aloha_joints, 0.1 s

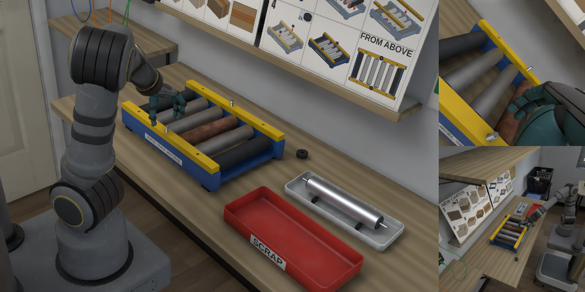R joints 68 10 113 125 -55 43 80, 392 206 117, 0 0 -100, 100 -3 0, 55, tips 13 5 104, 18 73 105, 3 73 105. Torso joints 455. Base. Camera -259 -650 766, 58 59 -56, 74 -68 5
[1.189, 0.177, 1.967, 2.187, -0.953, 0.759, 1.404, 0.68, 0.013, 0.005, 0.104, 0.018, 0.073, 0.105, 0.003, 0.073, 0.105, 0.455, 0.000, 0.000, 0.000]

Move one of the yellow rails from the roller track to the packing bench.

[1.173, 0.132, 1.931, 2.203, -0.936, 0.706, 1.411, 0.56, 0.013, 0.010, 0.104, 0.018, 0.068, 0.105, 0.003, 0.068, 0.105, 0.455, 0.000, 0.000, 0.000]
